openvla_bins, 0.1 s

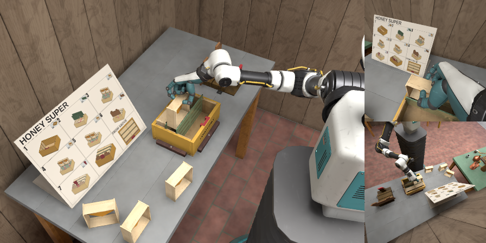R -17 -73 1333, -27 88 39, -87 -40 31, 20, tips 17 22 107, 17 69 108, 7 44 63, -10 43 56, -22 42 51. Base. Camera 1163, 0 -65 -76

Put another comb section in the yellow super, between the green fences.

128 131 132 128 128 128 12 128 128 128 128 128 128 128 128 128 128 128 128 128 128 128 128 128 128
